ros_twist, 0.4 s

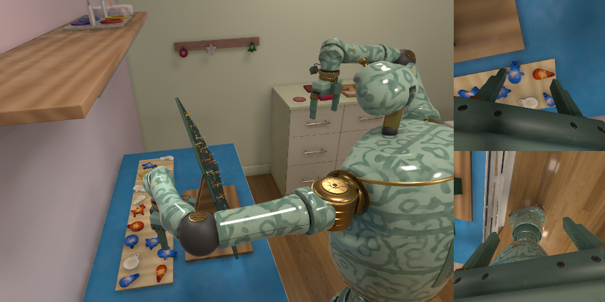R 399 -153 400, 1 2 -100, -4 -100 -2, 110. L 479 479 133, -4 -1 -100, -58 81 1, 76. Base. Camera -238 787 862, 69 -53 -49, -63 -78 -4

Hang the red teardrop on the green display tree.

right_twist: {linear: {x: 0.000, y: 0.000, z: 0.000}, angular: {x: 0.00, y: 0.00, z: 0.00}}
right_gripper: {position: 0.110}
left_twist: {linear: {x: 0.005, y: 0.064, z: -0.075}, angular: {x: 0.01, y: -0.01, z: 0.20}}
left_gripper: {position: 0.076}
cmd_vel: {linear: {x: 0.000, y: 0.000}, angular: {z: 0.002}}
